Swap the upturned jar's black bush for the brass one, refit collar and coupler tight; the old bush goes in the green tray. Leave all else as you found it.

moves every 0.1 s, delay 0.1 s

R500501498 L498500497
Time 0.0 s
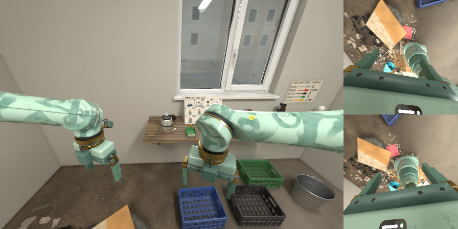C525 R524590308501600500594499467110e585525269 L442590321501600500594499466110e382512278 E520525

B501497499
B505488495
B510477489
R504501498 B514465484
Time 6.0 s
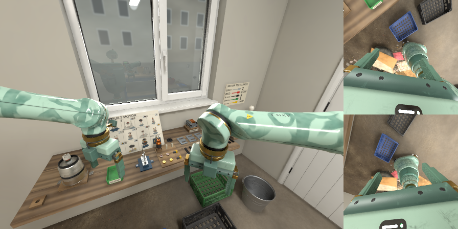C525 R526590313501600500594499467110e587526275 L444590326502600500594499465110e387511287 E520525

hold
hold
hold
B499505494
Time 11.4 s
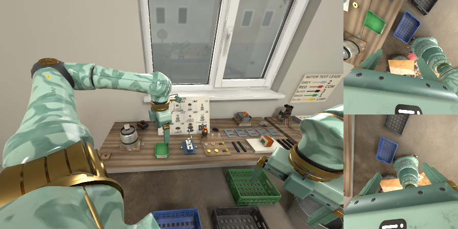C532 R567587287501600500565500424110e600523224 L487590353503600499535499406096e417526335 E550532

L460508535501526502495
L458509536501526502500
L458509537501526501494
L459509536500526501500
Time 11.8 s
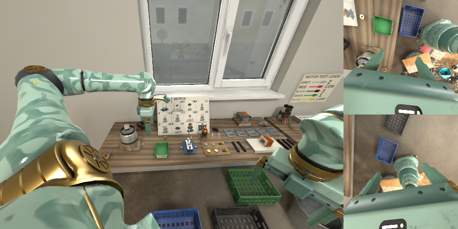C532 R567587287501600500565500424110e600523224 L472593368502600499499499400085e410527330 E550532

L459509536501526501495
L460511535501526501500
L460512536501526500495
L460513535500526500500
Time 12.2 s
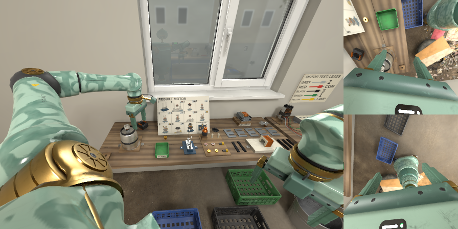C532 R567587287501600500565500424110e600523224 L455598383501600499462500407074e408529329 E550532

L460514535500526501494
L462516535501526501500
L462518535501526501495
L464522532501526500500
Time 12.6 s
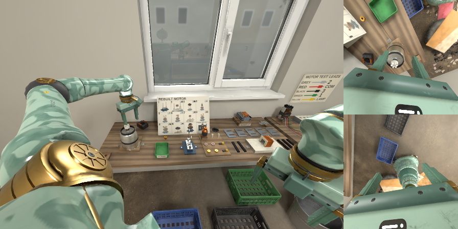C532 R567587287501600500565500424110e600523224 L439604398501600499431500428063e411537333 E550532

L467526529501525500497
L476527521501521501500
L486524512500515501500
L493515505501509501500
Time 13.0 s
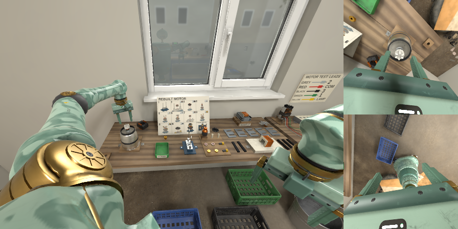C532 R567587287501600500565499424110e600523224 L427614409501600499411501455055e418549338 E550532

hold
hold
hold
hold
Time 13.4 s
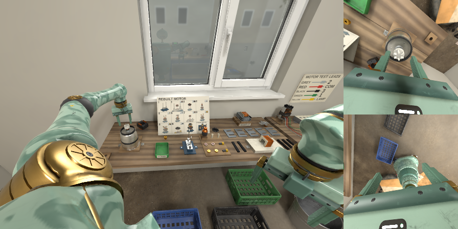C532 R567587287501600500565499424110e600523224 L425618411500600500407500462055e420552339 E550532

hold
L500499500
L501499501
L501499501
hold
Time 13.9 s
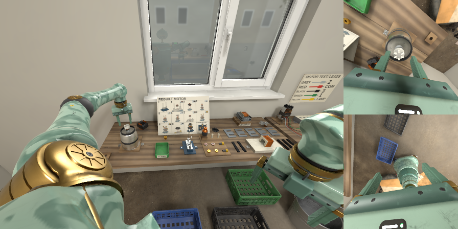C532 R567587287501600500565499424110e600523224 L425618411500600500407500462055e420552340 E550532

hold
hold
R500501499
R500503500
R500505500e500503501 L500498500e499502500
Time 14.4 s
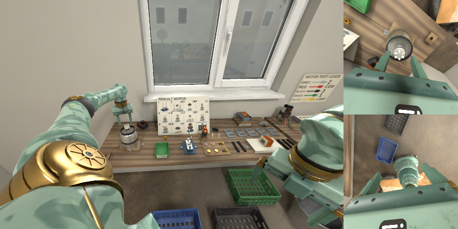C532 R567588287501600500565499424110e600523224 L425618411500600500407500462055e420552340 E550532

R500507500e500504501 Le498503500
R500509499e501507501 Le498505500
R501511499e502509501 Le498505500
R500513499e502511501 Le498506500
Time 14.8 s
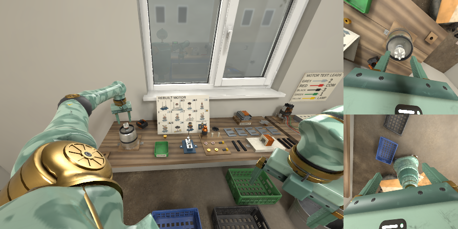C532 R566588287501600500565499424110e600522224 L424614411500600500407500462055e419550339 E550532

R500515500e502513502 Le497507500
R500516500e503515502 Le498509500
R500517500e504517502 Le498510500
R500519499e504518502 Le498511500
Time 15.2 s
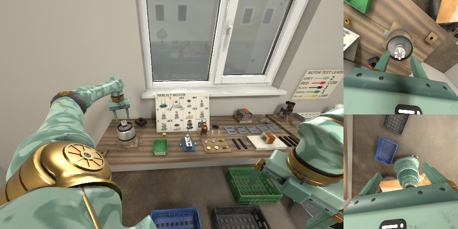C532 R565588286501600500565499424110e599521223 L422608409500600500407500462055e416546337 E550532

R500520499e505519503 Le499512500
R500521499e505521503 Le499512500
R500521500e505521504 L500498500e500513500
R500523500e505522504 Le501514501
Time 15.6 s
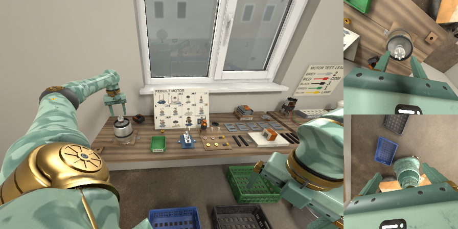C532 R562587283501600500565499424110e598519222 L420598407500600500407500462055e413541335 E550532

R500524500e506523504 Le501515501
R500523500e506523504 Le501516501
R500523499e506523504 Le502515501
R499523499e506523505 Le503515502
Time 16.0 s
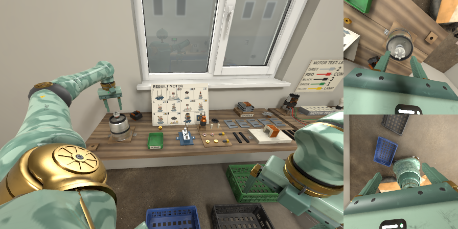C532 R559587281501600500565500424110e598519221 L417588404500600500407500462055e410538332 E550532

R500523499e506523505 Le504516502
R500522500e506522505 L500500500e504516502
R500520500e506521505 Le504515502
R499519499e506520505 Le504514503
